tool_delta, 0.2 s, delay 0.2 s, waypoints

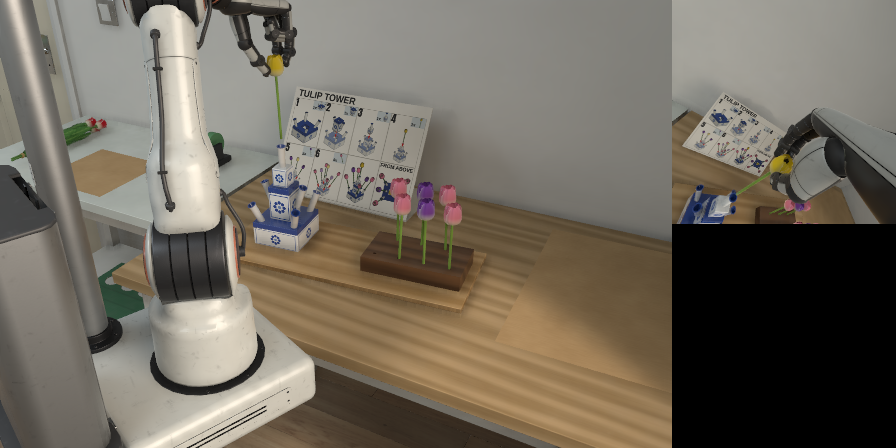R -147 398 1451, 25 96 10, 65 -25 72, 25, tips 22 42 176, 34 87 177, 9 89 178, -15 61 80, -31 59 72. Base. Camera 850, -1 49 87, 100 2 0

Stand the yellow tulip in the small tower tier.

R502495519500500500486t500513497i499495499m500494497r500501500l501499501 B500501500
